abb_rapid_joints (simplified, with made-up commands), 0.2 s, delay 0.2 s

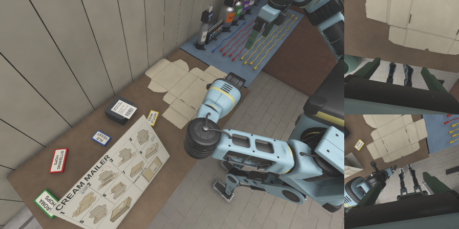R joints 135 3 -72 72 110 -115 77, 426 20 479, 1 0 -100, 0 -100 0, 110. L joints 111 41 -99 122 87 -78 88, 388 138 151, 1 -7 -100, 12 -99 7, 110. Torso joints 459. Base. Camera 248 669 858, 33 -40 -86, -68 -73 7
T_ROB_R: MoveAbsJ [135.0,2.9,-71.7,71.9,109.6,-115.0,77.4], v10, fine, tool0;
T_ROB_R: g_MoveTo 110.0;
T_ROB_L: MoveAbsJ [111.4,41.4,-99.1,122.4,86.8,-78.5,87.8], v10, fine, tool0;
T_ROB_L: g_MoveTo 110.0;
Set_torso [458.8];
Set_base [0.0,0.0,0.0];

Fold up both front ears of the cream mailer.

T_ROB_R: MoveAbsJ [135.4,3.5,-71.2,73.7,110.2,-114.9,79.0], v300, fine, tool0;
T_ROB_L: MoveAbsJ [111.7,41.6,-99.0,123.9,86.5,-78.6,89.1], v300, fine, tool0;
Set_base [67.1,8.0,2.3];
